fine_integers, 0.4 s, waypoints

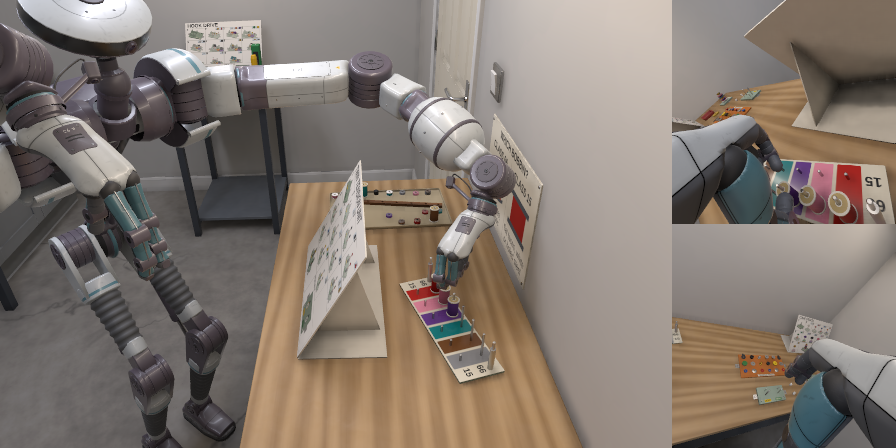R 637 -293 1269, 0 1 -100, 100 0 0, 119, tips 21 -14 152, 30 130 154, 6 130 155. L 805 328 884, 1 -5 -100, -5 100 -6, 18, tips 24 -31 133, 25 -86 135, 9 -54 93. Base. Camera 1231 -547 1643, -56 64 -53, 77 64 -4
63696,-29266,126913,-22189,-22197,-96,11900,2127,-1356,15191,2995,12957,15361,573,13026,15452,80470,32750,88414,-855,31277,-861,1829,2417,-3125,13310,2520,-8561,13544,858,-5427,9251,0,0,0

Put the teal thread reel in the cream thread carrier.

63657,-29158,126943,-22200,-22207,-76,11900,2124,-1353,15192,2996,12954,15362,572,13022,15453,68582,41470,89137,-4684,30943,-923,1820,2424,-3115,13311,2515,-8599,13469,858,-5404,9256,7,5,-1
